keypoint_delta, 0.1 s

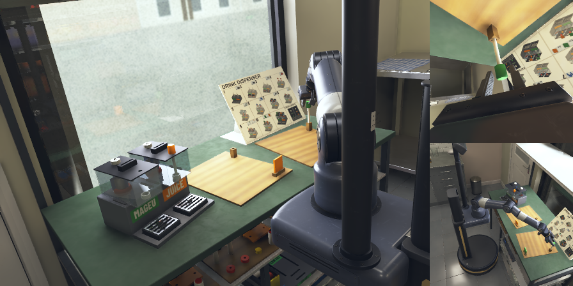R 373 478 1563, -2 75 67, -100 0 -2, 37. Base. Camera 620, -5 37 93, 99 13 0

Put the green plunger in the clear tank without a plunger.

R499501500465499499539499501 B500500500
